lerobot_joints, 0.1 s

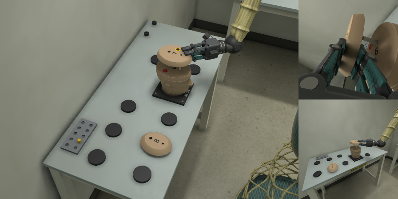R joints 138 37 5 135 -55 66 -108, 676 -178 1019, 80 60 1, 1 0 -100, 22. Torso joints 600. Base. Camera 483 945 1932, 21 -65 -73, -95 -31 0
{"j1.pos": 138.1, "j2.pos": 36.7, "j3.pos": 5.0, "j4.pos": 135.2, "j5.pos": -55.3, "j6.pos": 65.6, "j7.pos": -108.1, "grip.pos": 20, "t1.pos": 599.5, "forward.pos": 0.0, "left.pos": 0.0, "turn_left.pos": 0.0}

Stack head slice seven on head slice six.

{"j1.pos": 137.1, "j2.pos": 36.7, "j3.pos": 5.2, "j4.pos": 134.9, "j5.pos": -55.6, "j6.pos": 66.4, "j7.pos": -108.5, "grip.pos": 0, "t1.pos": 599.7, "forward.pos": 0.0, "left.pos": 0.0, "turn_left.pos": 0.0}
